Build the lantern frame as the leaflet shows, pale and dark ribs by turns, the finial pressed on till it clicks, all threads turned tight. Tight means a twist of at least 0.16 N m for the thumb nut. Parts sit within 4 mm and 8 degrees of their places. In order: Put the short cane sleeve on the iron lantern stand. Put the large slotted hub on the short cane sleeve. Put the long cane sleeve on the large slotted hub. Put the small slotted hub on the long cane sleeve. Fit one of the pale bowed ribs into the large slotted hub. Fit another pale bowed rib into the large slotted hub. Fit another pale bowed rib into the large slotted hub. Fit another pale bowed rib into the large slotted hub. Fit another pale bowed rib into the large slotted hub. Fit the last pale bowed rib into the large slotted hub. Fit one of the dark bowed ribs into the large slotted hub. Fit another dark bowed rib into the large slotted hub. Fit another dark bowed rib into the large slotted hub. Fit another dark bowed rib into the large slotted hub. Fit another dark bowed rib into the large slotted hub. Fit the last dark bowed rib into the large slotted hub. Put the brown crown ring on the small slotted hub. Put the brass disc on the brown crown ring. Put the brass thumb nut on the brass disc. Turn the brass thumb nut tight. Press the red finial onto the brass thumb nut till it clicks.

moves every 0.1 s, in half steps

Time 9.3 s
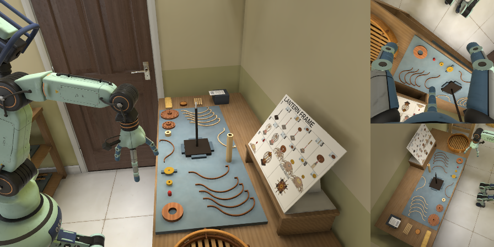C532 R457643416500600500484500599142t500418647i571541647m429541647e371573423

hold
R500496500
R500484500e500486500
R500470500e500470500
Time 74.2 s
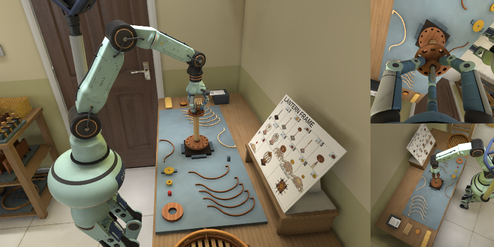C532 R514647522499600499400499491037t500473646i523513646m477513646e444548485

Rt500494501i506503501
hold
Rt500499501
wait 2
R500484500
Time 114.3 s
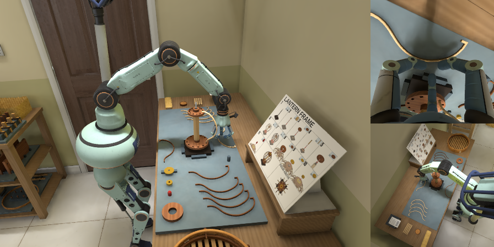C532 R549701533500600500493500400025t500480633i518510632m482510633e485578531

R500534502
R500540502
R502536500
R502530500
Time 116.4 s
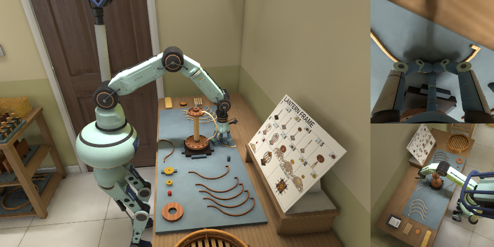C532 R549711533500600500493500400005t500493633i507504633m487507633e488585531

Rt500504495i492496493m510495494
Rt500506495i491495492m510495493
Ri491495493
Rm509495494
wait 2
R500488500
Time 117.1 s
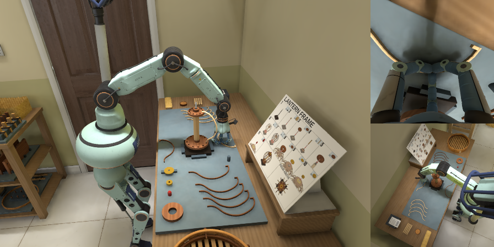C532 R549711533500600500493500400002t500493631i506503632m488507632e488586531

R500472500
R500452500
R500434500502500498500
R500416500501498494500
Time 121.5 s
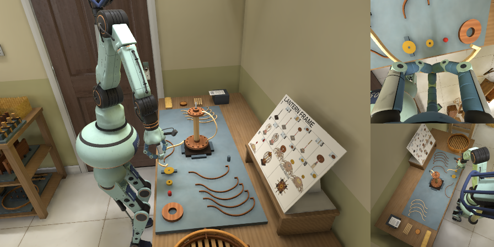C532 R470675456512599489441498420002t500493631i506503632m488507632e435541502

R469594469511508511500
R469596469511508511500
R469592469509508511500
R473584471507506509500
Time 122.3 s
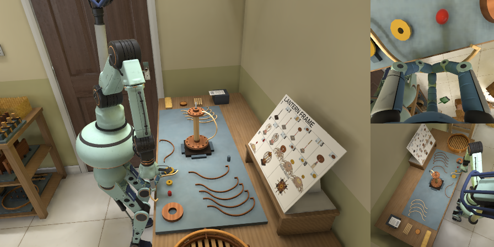C532 R460707446500600500434500425002t500493631i506503632m488507632e447562474

hold
R500500500500500502500
hold
R500500500500500500500
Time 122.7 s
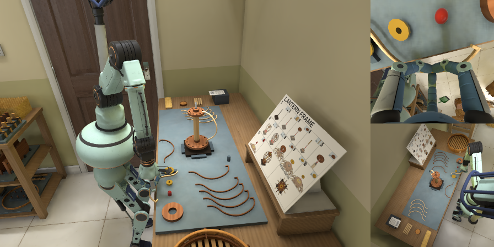C532 R460707445499600500434499425002t500493631i506503632m488507632e448563474

hold
hold
R498510502500502498500
R498518502500504496500
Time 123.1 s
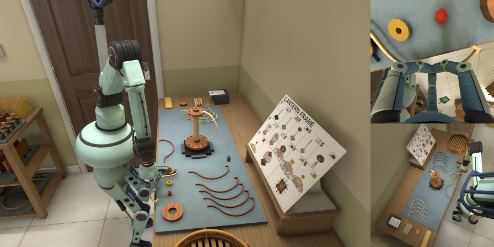C532 R459708446500600499434500425002t500493631i506503632m488507632e448563474

R498520500
R500516498
R500510500
Rt500505497i492496494
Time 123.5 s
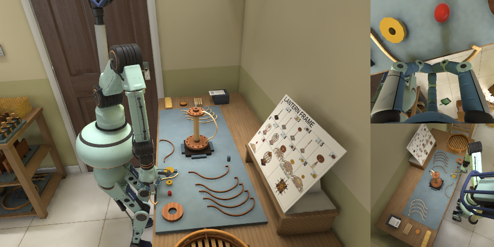C532 R459711445501600499433500426002t500493631i506503632m488507632e449565472

Rt500501498i497499496m506497496
Rt500493500i505504499m499501499
Rt500487502i511507500m495503500
Rt500487503i511508502m494504501
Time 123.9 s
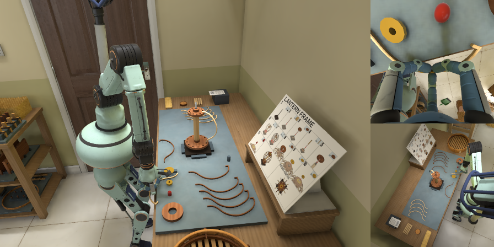C532 R459711446501600499433500426010t500487631i510505631m487508631e449565472

Rt500491501i509506502m494503501
Rt500497500i504502501m497502501
hold
hold
hold
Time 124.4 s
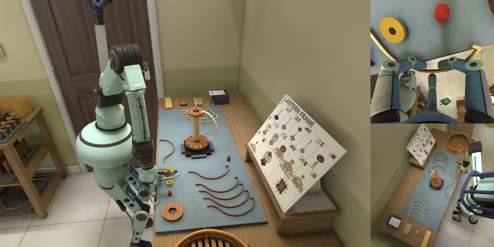C532 R459711446501600499433500426026t500479633i518510633m482511633e449565472

R500484500
R498468498502500500500
R493464495515492494500
R489470487531484485500
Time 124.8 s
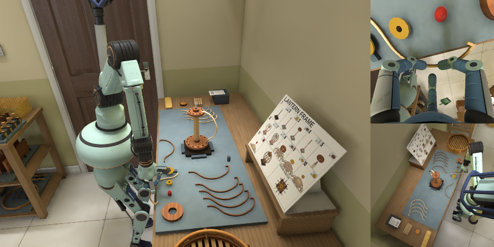C532 R459706445503600504435505424026t500479633i518510633m482511633e445562473

R486478481539480474500
R486486479540480462500
R486490481535484452500
R486492483529488447500
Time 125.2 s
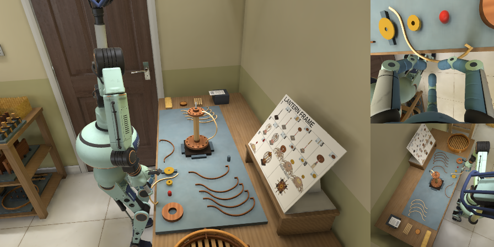C532 R456702442525591532452541423026t500479633i518510633m482511633e434567461

R486492485522492441500
R488494485516496440500
R489496487510502439500
R487498489505504437500
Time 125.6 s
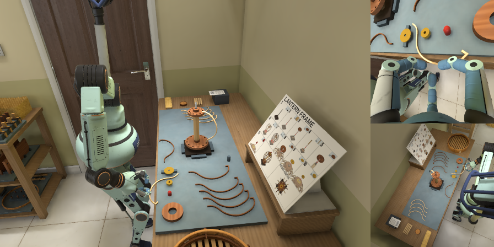C532 R455700440559568544478566428026t500479633i518510633m482511633e420578449

R487496491499508438500
R489498491495512438500
R491498493490516441500
R491498493486518443500
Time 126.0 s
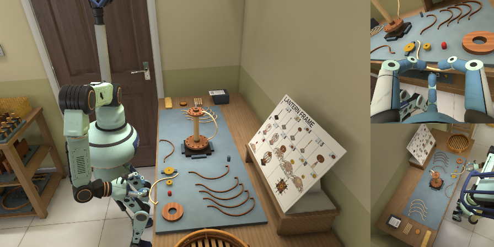C532 R453698437586535537504567426026t500479633i518510633m482511633e407592440

R491498493484520445500
R491498495483522452500
R494498497486520463500
R496500498489516475500
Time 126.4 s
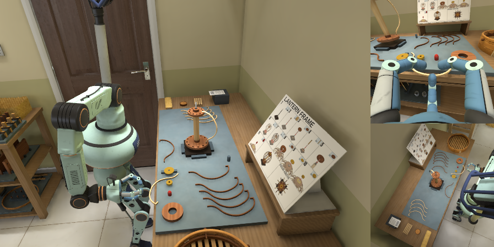C532 R452696436598506520514555418026t500479633i518510633m482511633e399606436

R498500498492508485500
R498500500497504492500
R500500500
hold
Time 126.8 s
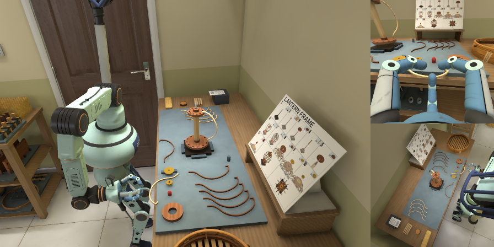C532 R452696435599500516514551415026t500479633i518510633m482511633e398610435

hold
hold
R500518502
R502536502
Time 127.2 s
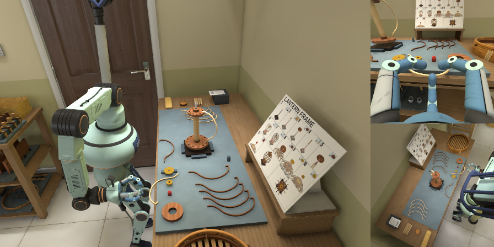C532 R452699435599500516514551415026t500479633i518510633m482511633e398611435

R504548500498498500500
R510552501
R521540504
R529520505
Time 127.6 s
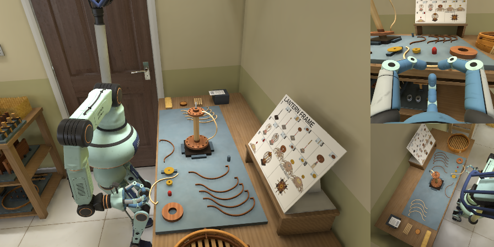C532 R454707436598500517515551415026t500479633i518510633m482511633e401621434

R531508507
R527504505
R516502502
R508500501
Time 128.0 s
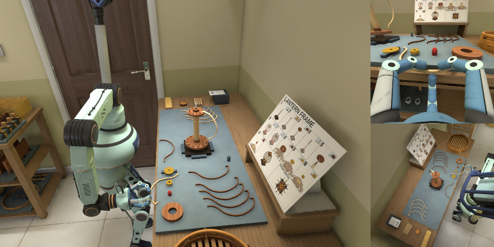C532 R460709437599500517515551415026t500479633i518510633m482511633e406622434

hold
hold
R500500500
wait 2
Rt500505500i496498500m504497500
hold
Rt500505500i496498500m504497500
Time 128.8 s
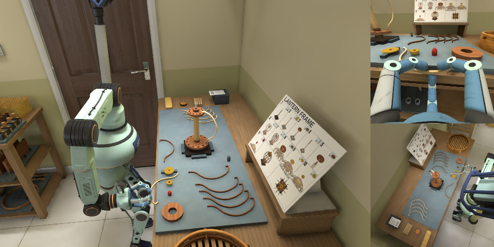C532 R460709437599500517515551415020t500483633i516509633m484509633e406622434

Rt500504500i495498500m505497500
Rt500504500i496498500m505498500
Rt500504500i496498500m505498500
Rt500499500i495497500m500500499
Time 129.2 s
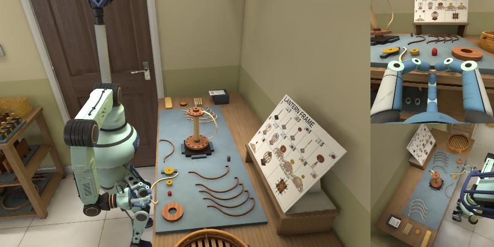C532 R460709437599500517515551415012t500487633i512507633m488507634e406622434

hold
Ri495497499
Rt500501499i498500498m502499498
Rt500503498i497499497m505498497
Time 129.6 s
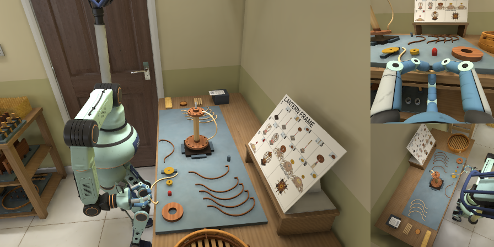C532 R460709437599500517515551415011t500485633i509504633m486507633e406622434

Rm505498498
hold
hold
Rt500501500m504498498
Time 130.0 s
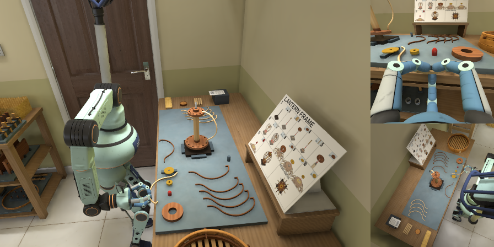C532 R460709437599500517515551415009t500487632i509504632m487507633e406622434

hold
hold
Ri499500500m502499499
Rt500500499i499500500m501500500
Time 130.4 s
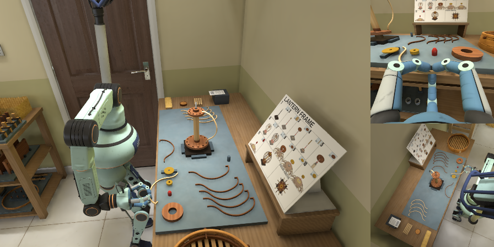C532 R460709437599500517515551415009t500487632i509504632m487507633e406622434

Rt500498500i502501500m498501500
Rt500495500i504502500m496502500
Rt500492501i509506500m494503500
Rt500494500i508506500m495503499
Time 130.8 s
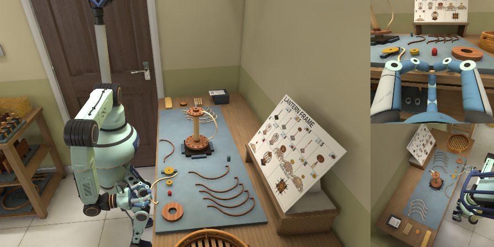C532 R460709437599500517515551415014t500484632i512505632m485508633e406622434

Rt500497500i505505500m498502499
Rt500499500
Rm501500500
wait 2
R498500500
